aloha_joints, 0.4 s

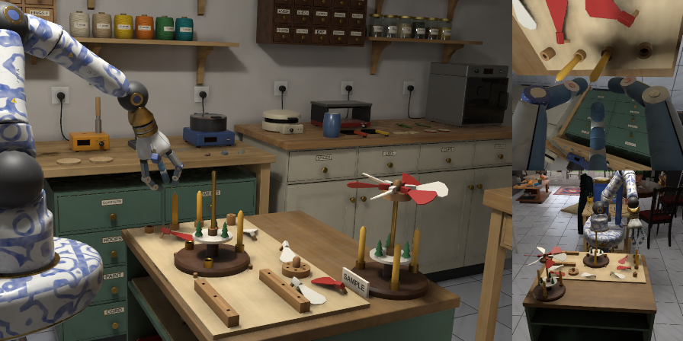R joints 81 -29 106 120 44 34 -138, 446 262 145, 38 13 -92, -70 69 -19, 29, tips 0 -23 147, 20 11 147, -20 11 146. Torso joints 541. Base. Camera 0 -1167 519, 43 87 -22, 90 -44 4
[1.422, -0.513, 1.854, 2.092, 0.763, 0.588, -2.410, 0.21, 0.000, -0.023, 0.147, 0.020, 0.011, 0.147, -0.020, 0.011, 0.146, 0.541, 0.000, 0.000, 0.000]

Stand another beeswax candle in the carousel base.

[1.469, -0.520, 1.904, 2.092, 0.793, 0.565, -2.436, 0.21, 0.000, -0.022, 0.146, 0.020, 0.012, 0.147, -0.019, 0.011, 0.146, 0.541, 0.000, 0.000, 0.000]
